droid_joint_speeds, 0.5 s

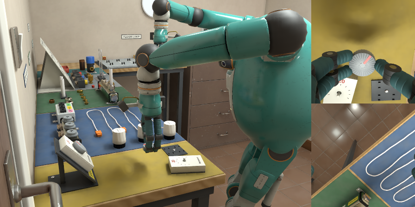R joints 104 27 -69 82 99 -97 -13, 437 43 203, 0 0 -100, 0 100 0, 126, tips 0 -75 146, 12 74 147, -12 74 147. L joints 6 100 -11 102 -83 76 -45, 333 530 65, 0 0 -100, 54 -84 0, 27, tips 0 23 145, 12 -21 146, -12 -21 146. Torso joints 487. Camera 125 1182 399, 27 -91 -30, -96 -28 1

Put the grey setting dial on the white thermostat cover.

[0.01, 0.00, 0.00, 0.00, 0.00, 0.00, 0.01, 0.00, 0.000, 0.000, 0.000, 0.000, 0.000, 0.000, 0.000, 0.000, 0.000, -0.10, 0.99, -0.83, 0.47, 0.81, -1.14, 0.16, 0.91, 0.000, -0.011, -0.006, 0.000, 0.008, -0.004, 0.000, 0.009, -0.003, -0.001]
